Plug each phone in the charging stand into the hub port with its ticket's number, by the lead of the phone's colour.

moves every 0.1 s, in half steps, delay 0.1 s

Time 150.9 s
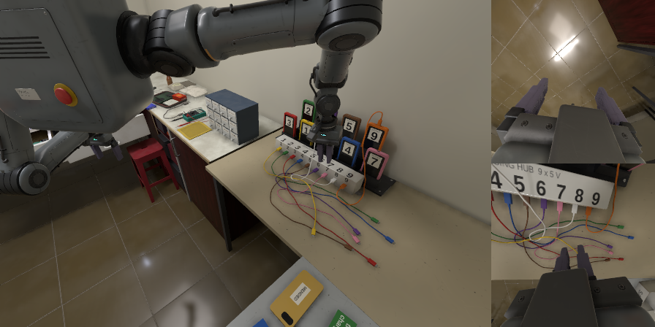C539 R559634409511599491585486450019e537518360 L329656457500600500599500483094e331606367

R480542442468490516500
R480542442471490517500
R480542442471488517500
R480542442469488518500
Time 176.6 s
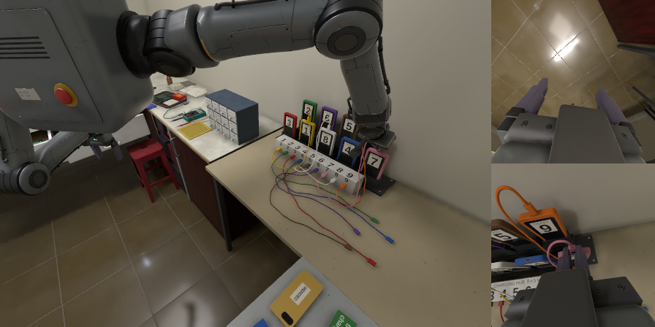C539 R611627420554571545564500423012e537519357 L329656457500600500599500483094e331607367

R500512500
R498512501498500501500
R495514499
R495514499
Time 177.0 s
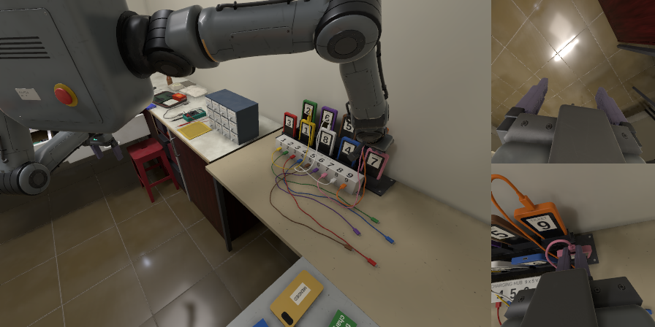C539 R611630420554571545564500423012e537521358 L329656457500600500599500483094e330607367

R495512499498500504500
hold
hold
R489520497496498505500
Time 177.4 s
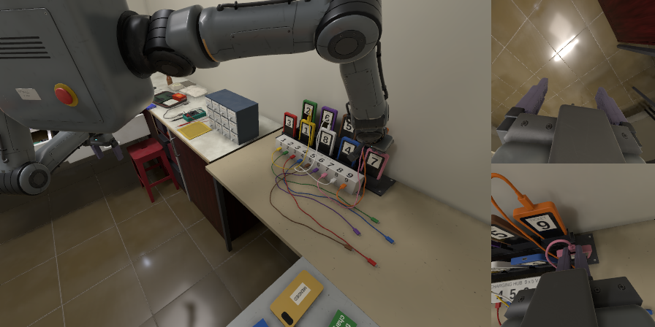C539 R611630420554571545563501423012e537521359 L329656457500600500599500483094e331607367

R485530497494498506500
R482536497493498508500
R479540496492498510500
R479534496
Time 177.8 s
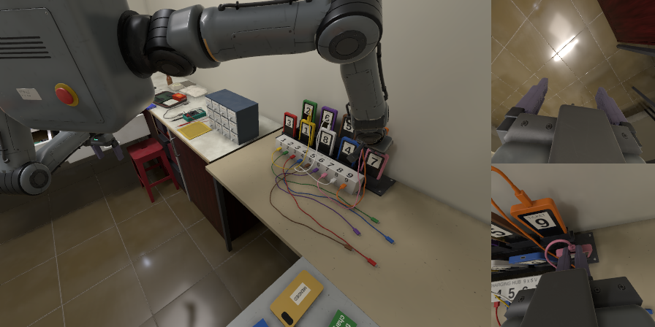C539 R610632420553572545564500423012e537522359 L330656457500600500599500483094e331606367

R481532495
R492518498498500504500
R500502500502500499500
R503498501
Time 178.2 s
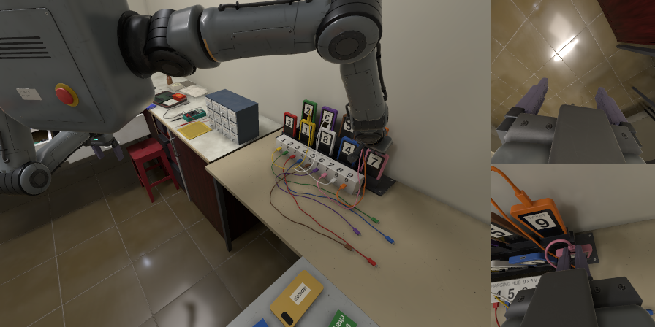C539 R610632420554571545564500423012e537522359 L330656457500600500599500483094e331607367

hold
hold
hold
R502498499502500499510
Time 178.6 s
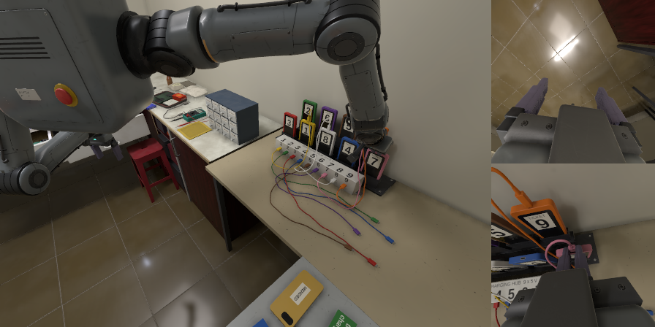C539 R611632420554571545564500423012e537522359 L329656457500600500599500483094e330607367

R502498499502500499507
hold
hold
hold
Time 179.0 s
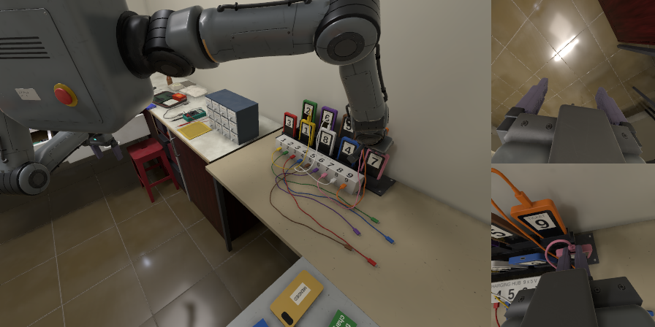C539 R611632420554571545564501423017e537522359 L329656457500600500599500483094e330607367

hold
hold
hold
R493492495
R486480487497500499500
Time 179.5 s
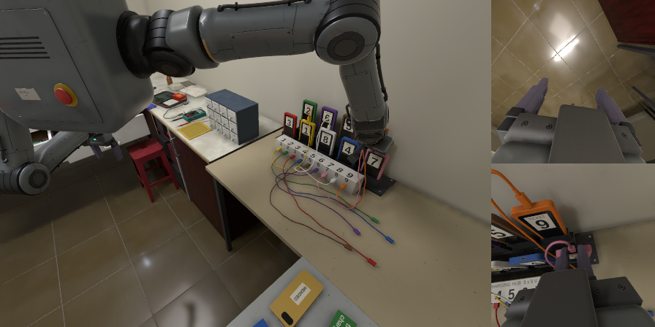C539 R611631420554571546564501423019e537522359 L329656457500600500599500483094e330607367

R474468471493496500500
R460464456487490501500
R455474447479482500500
R457488446472478500500
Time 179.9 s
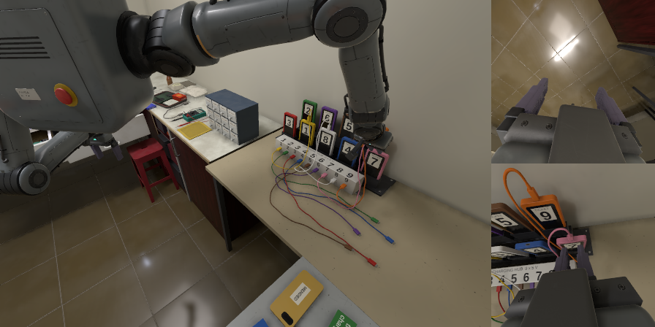C539 R604624413552574543568495427019e534514353 L329656457500600500599500483094e331607367

R462498450469476499500
R466504453469476499500
R468510454469478499500
R469514455469478499500
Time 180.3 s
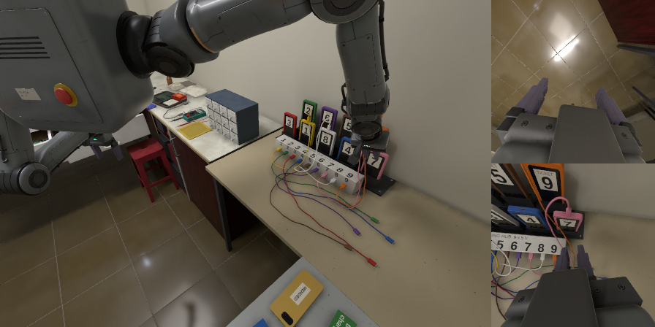C539 R595624402545583534579480443019e531505351 L329656457500600500599500483094e331607367

R470516457470476501500
R471516459470476501500
R471518459469478499500
R470520460469478499500
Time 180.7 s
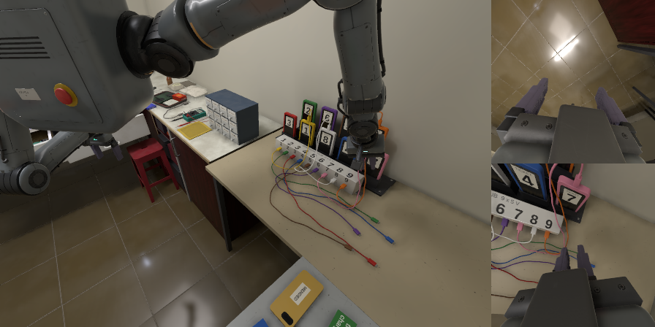C539 R588628393540589521588469464019e530501353 L329656457500600500599500483094e330607367

R469522463469476499500e502498508
R469524463469476499500
R470524464469478499500
R471526466469478499500
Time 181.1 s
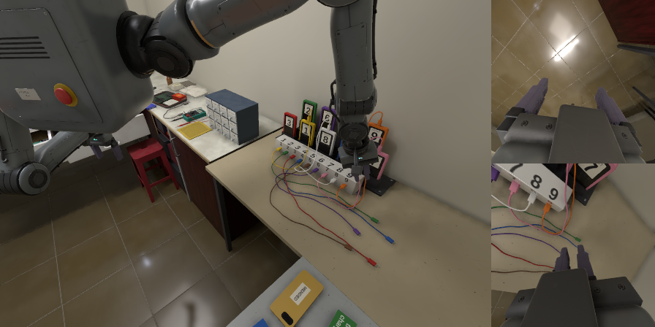C539 R582633384538592507592463488019e531500355 L329656457500600500599500483094e330607367

R470528469472478500500
R469528467472478500500
R469528467469476499500
R468528470469476499500
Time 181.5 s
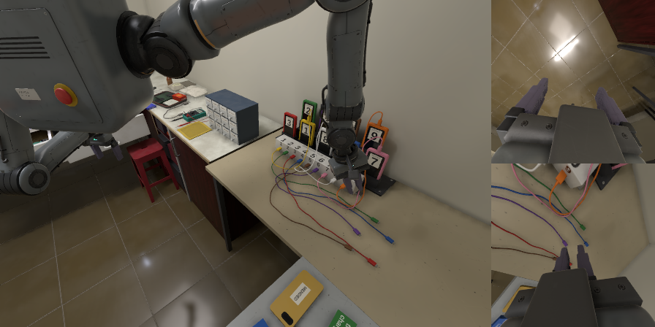C539 R575638377538592493592463512019e533502359 L329656457500600500599500483094e330607367

R468530470469478499500
R470530469469478499500
R473528469469476499500
R476528470469476499500
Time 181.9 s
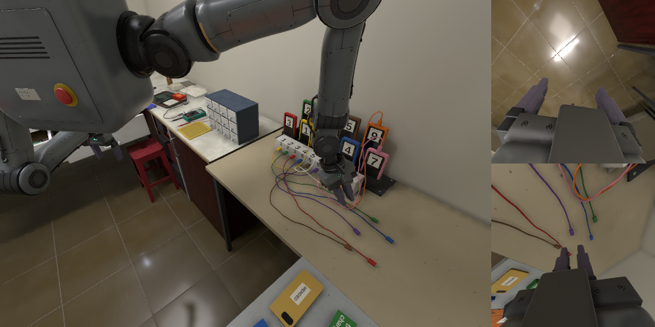C539 R568645370540589479588469537019e536509363 L329656457500600500599500483094e330607367

R477530469469478499500
R482530469471478498500
R486532469471478498500
R489532469469478499500
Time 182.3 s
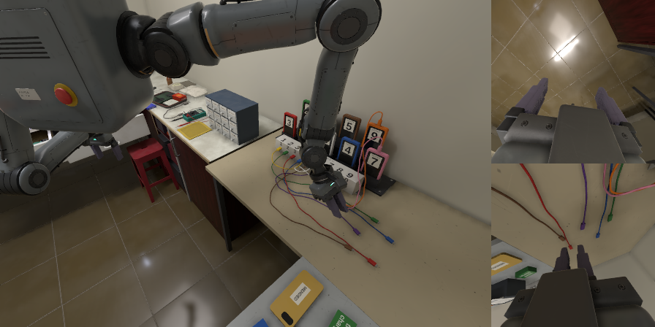C539 R563651364546583467579480558019e539518367 L329656457500600500599500483094e330607367

R495532471471478498500
R498530473474478499500
R502526476477482500500
R502522480481486499500
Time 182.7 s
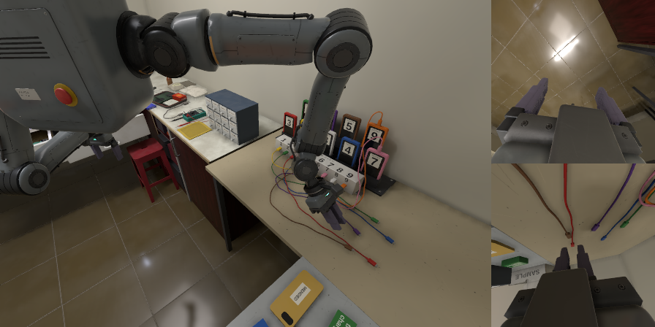C539 R562658357552575458568493573019e540531369 L329656457500600500599500483094e330607367

R502516487487490498500
R502510492493494500500
R502504496496498500500
hold
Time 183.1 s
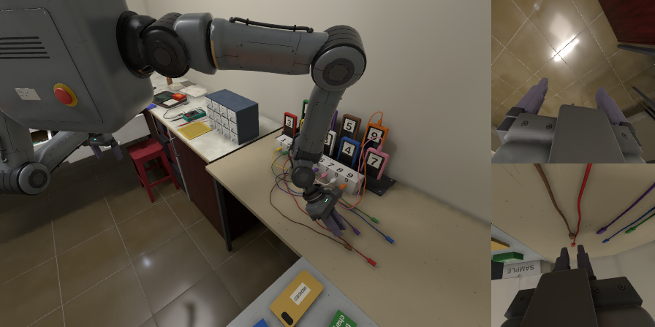C539 R563661355555571456563500578019e540538370 L329656457500600500599500483094e330607367

hold
hold
R505504497
R509508492
R514516487
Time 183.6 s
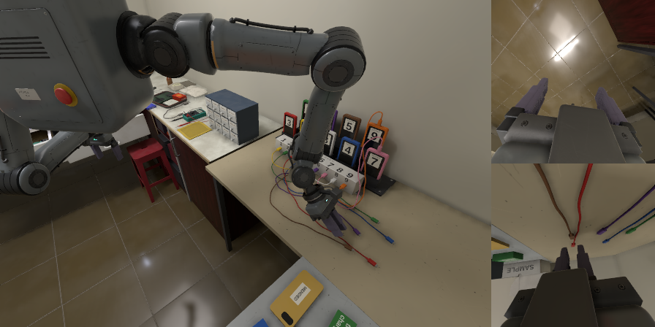C539 R563662355555571455563500578019e540538370 L329656457500600500599500483094e331607367

R519522484500502500500
R524526481
R524526481502502499500
R519522484
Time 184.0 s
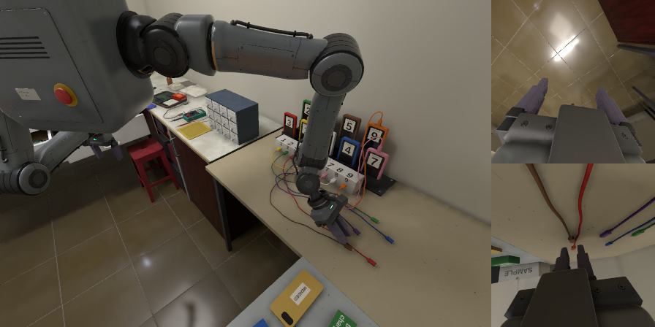C539 R567666351554571455564500577019e539541370 L329656457500600500599500483094e331607367

R514518487
R509512492
R507508496
hold
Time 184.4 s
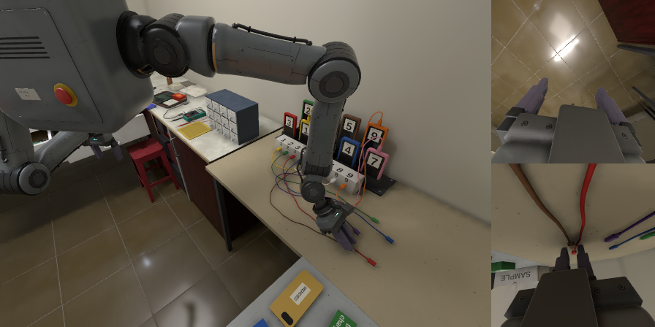C539 R570670348554571455564499577019e539544370 L329656457500600500599500483094e331607367

hold
hold
R500500500500500500482
hold
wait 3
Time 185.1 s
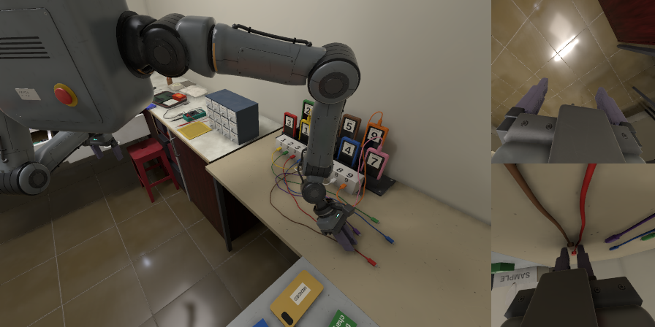C539 R571671348554571455564499577018e539545370 L329656457500600500599500483094e331607367

hold
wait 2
R500498500
R499496498
R494494497
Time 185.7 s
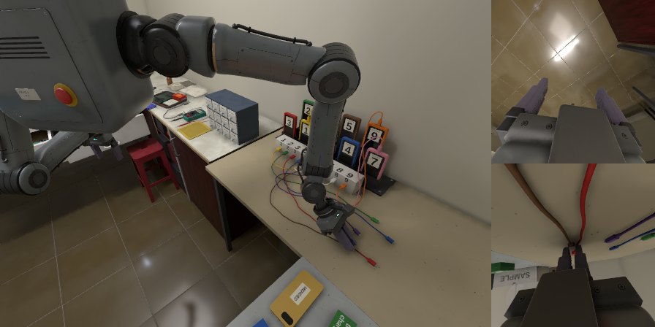C539 R571671348554571455564499577012e539545370 L329656457500600500599500483094e331607367

R490496494
R487500494
R487502494
R493504495
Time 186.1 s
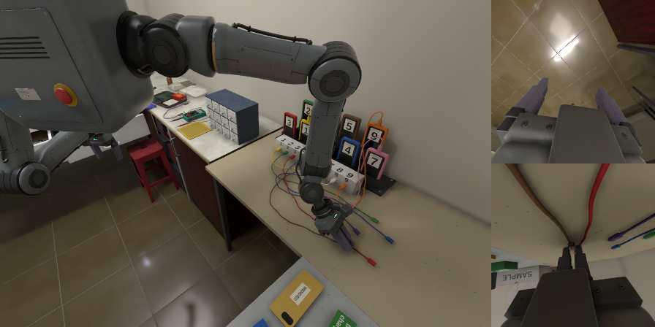C539 R568670347554571455564499577012e539544370 L329656457500600500599500483094e331607367

R497504499
R500502500
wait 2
R500500500500500500510
R500500500500500500507
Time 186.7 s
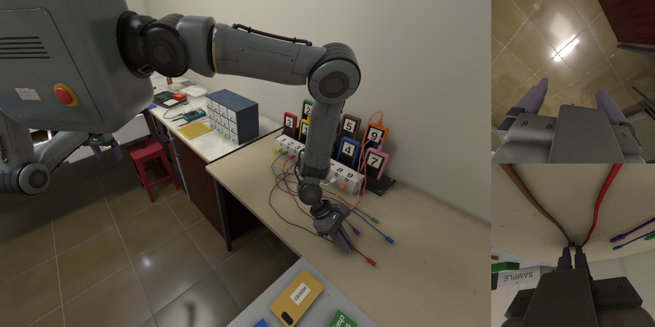C539 R568671347554571455564499577012e539545370 L329656457500600500599500483094e331607367

hold
hold
hold
hold
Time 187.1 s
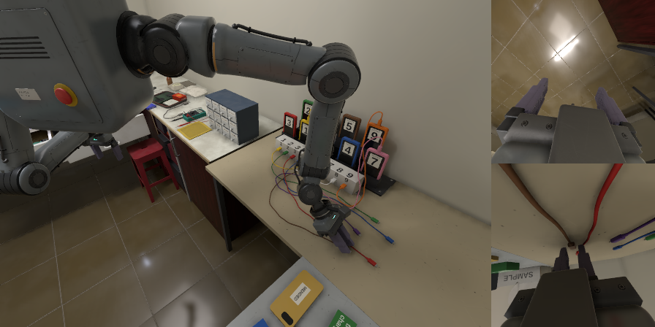C539 R568671347554571455564499577022e539545370 L329656457500600500599500483094e331607367

hold
R500504500
R500506500
R500506500
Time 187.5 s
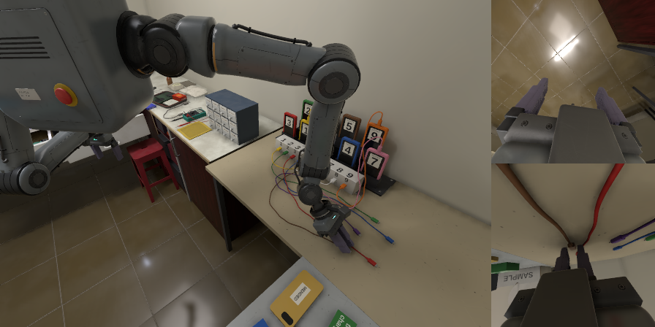C539 R568671347554571455564499577019e539545370 L329656457500600500599500483094e331607367

R500506500
hold
hold
R498502501500500500482
hold
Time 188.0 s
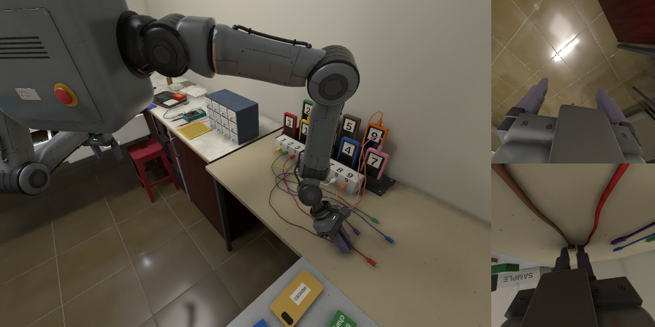C539 R568672347554571455564500577019e539546370 L329656457500600500599500483094e331607367

hold
hold
hold
hold
hold
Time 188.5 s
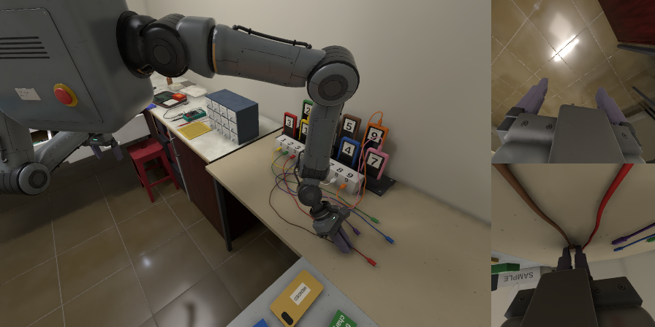C539 R568672346554570454564500577012e539546370 L329656457500600500599500483094e331607367

hold
R502494503504502500500
R502484508509506499500
R502468515514510501500
R502456527522516501500
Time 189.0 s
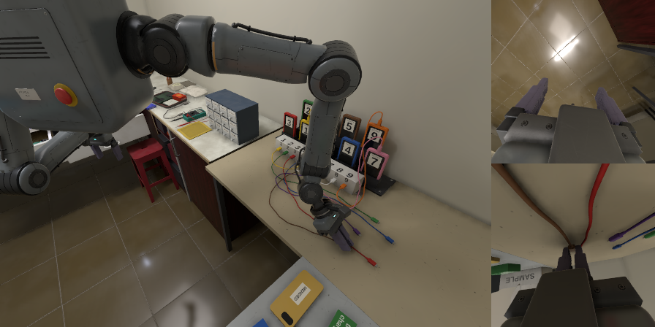C539 R568670348553572456567496574012e539544370 L329656457500600500599500483094e331607367

R499452542526520501500
R491456556528522500500
R485462566529524502500
R483466575531524501500
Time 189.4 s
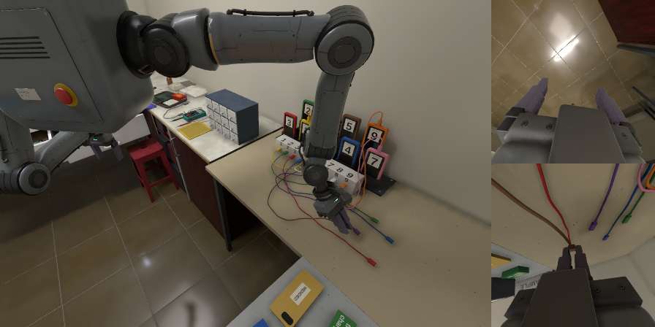C539 R567660358547580464577482561012e540530369 L329656457500600500599500483094e331607367

R484466576531522501500
R485466578531522501500
R490464578531524501500
R494462577531524501500
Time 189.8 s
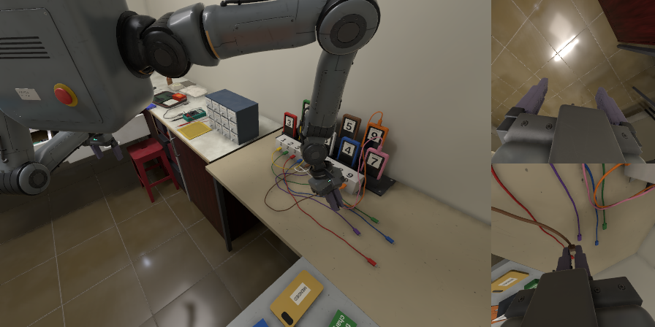C539 R564652375542588476586470541012e539520367 L329656457500600500599500483094e331607367

R500460576531522501500
R506458573531522501500e491470480
R511452570529522502500
R515450570529524502500
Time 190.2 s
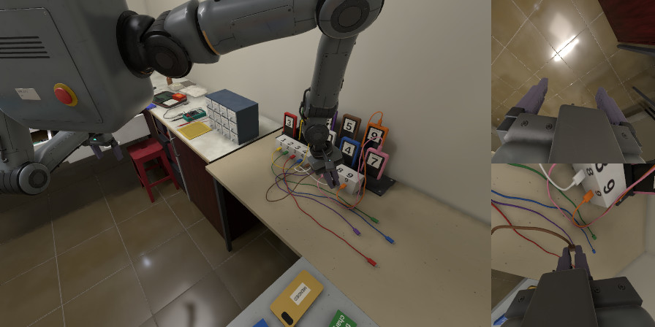C539 R564643392538592489592464517012e537512364 L329656457500600500599500483094e331606367

R518450571531524501500
R518448571531522501500
R517446569531522501500
R518446571531522501500
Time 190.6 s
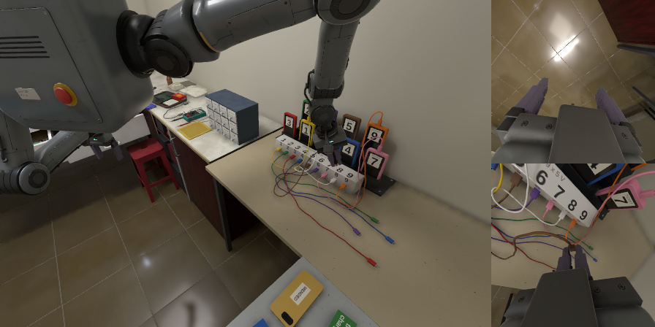C539 R569631407538593504592463493012e535506361 L329656457500600500599500483094e331606367

R520446570531522501500
R521446571531524501500
R521448569530524499500
R522448570530522499500
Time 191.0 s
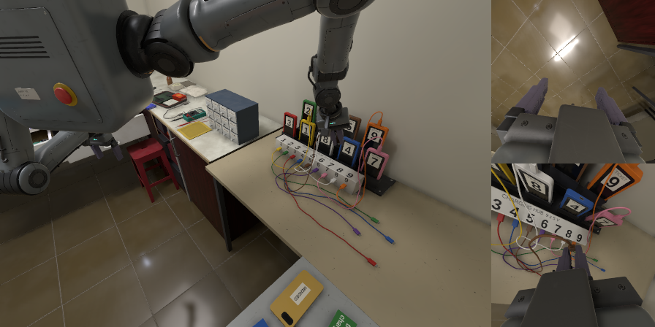C539 R573619422540590518589467468012e533504357 L329656457500600500599500483094e331606367

R524454569531522501500
R529462569531524501500
R534470570531524501500
R540478572531522501500
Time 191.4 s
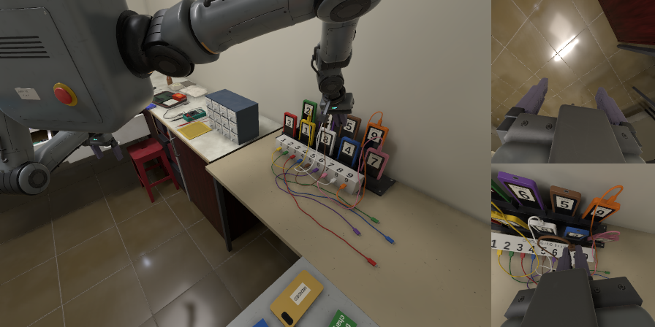C539 R579610438544584531581477446012e534506357 L329656457500600500599500483094e331606367

R545488569530522499500
R548498567530522499500
R548506562528520500500
R546510554523518500500
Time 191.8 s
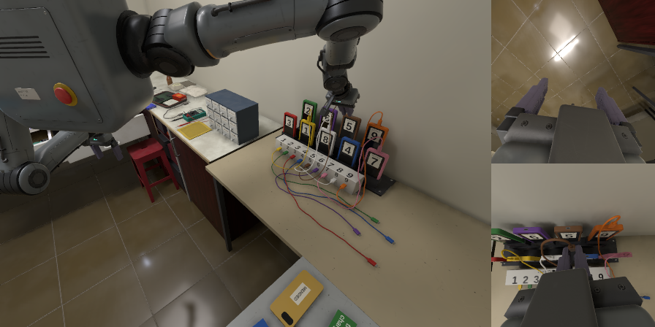C539 R590608452550576541571491430012e537514361 L329656457500600500599500483094e331606367

R538514545518514499500
R530518536512508497500
R519518521506504499500
R511512510
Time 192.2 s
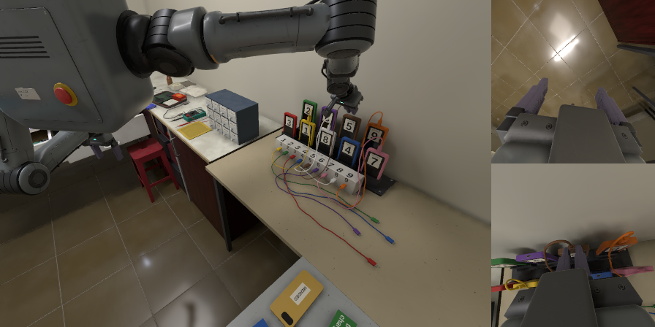C539 R598611462554571545564500423012e539523367 L329656457500600500599500483094e331606367

R505506504
hold
hold
hold
R499506498
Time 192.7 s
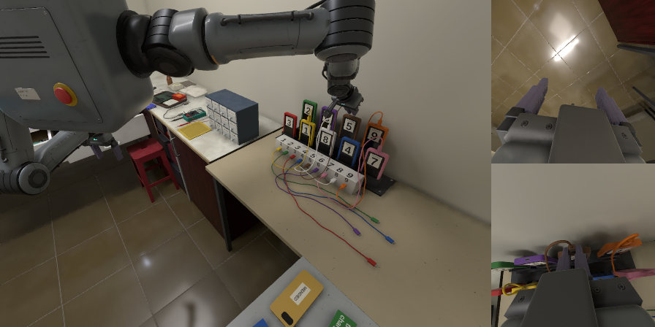C539 R599613462555571545564500423012e540525369 L329656457500600500599500483094e331606367

R497514499501502502500
R497516502
R498514501
R499514498
